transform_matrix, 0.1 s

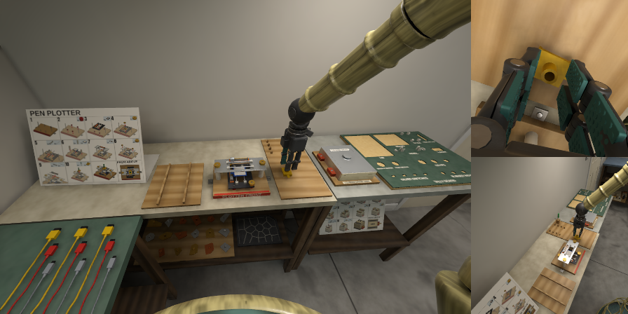R 685 -254 63, 0 0 -100, -99 -14 0, 30. Base. Head -3 39. Camera 136 -5 550, 78 -4 -63, -5 -100 0
matrix: 0.144 -0.990 -0.002 0.685 -0.990 -0.144 -0.004 -0.254 0.004 0.003 -1.000 0.063; gripper: 0.030
base: 0.000 0.000 0.000
head: -0.050 0.679

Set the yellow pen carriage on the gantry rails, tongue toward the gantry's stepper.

matrix: 0.144 -0.990 -0.001 0.685 -0.990 -0.144 -0.004 -0.254 0.004 0.002 -1.000 0.049
